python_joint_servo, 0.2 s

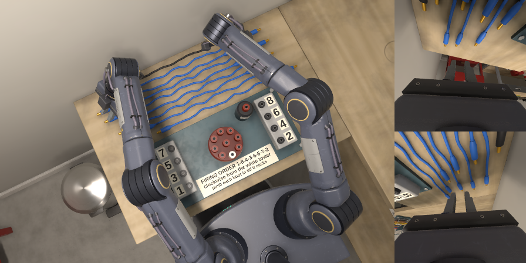R joints -9 61 6 46 -52 96 -56, 617 -236 96, -14 -51 -85, 97 -25 0, 21. L joints -8 60 -2 45 -47 93 -62, 623 274 103, -13 51 -85, -97 -24 0, 20. Torso joints 513. Base. Camera 296 116 1138, 14 -7 -99, -44 -90 0
right.servo_j([-0.150, 1.069, 0.101, 0.806, -0.907, 1.676, -0.979])
right.gripper.move(0.021)
left.servo_j([-0.142, 1.045, -0.031, 0.786, -0.824, 1.624, -1.083])
left.gripper.move(0.020)
torso.move(0.513)
base.move(0.000, 0.000, 0.000)

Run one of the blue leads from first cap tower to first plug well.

right.servo_j([-0.205, 1.196, 0.078, 0.684, -0.984, 1.647, -1.091])
left.servo_j([-0.137, 1.122, -0.052, 0.740, -0.900, 1.541, -1.194])
